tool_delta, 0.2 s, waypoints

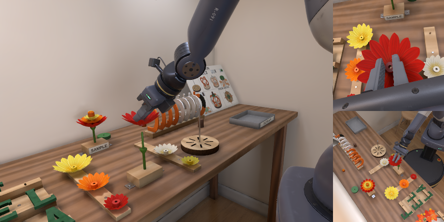R -83 173 611, -61 70 38, 53 0 85, 16. Base. Camera 1154, -1 25 97, 100 4 0

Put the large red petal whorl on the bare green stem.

R492479484500500500499
